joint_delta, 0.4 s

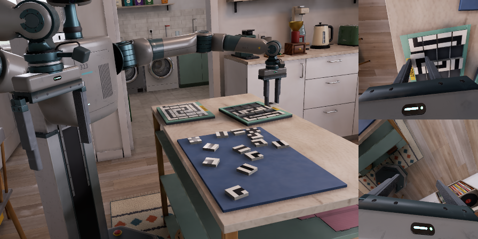R joints -7 114 17 123 -65 85 -143, 399 -452 258, 0 0 -100, 0 -100 0, 128. L joints 96 65 -107 61 -82 82 -47, 600 669 67, -1 0 -100, -68 -73 0, 47. Torso joints 658. Base. Camera 913 -889 509, -45 84 -31, 89 45 -7

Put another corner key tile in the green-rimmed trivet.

L500501500500500500500490 B500501500
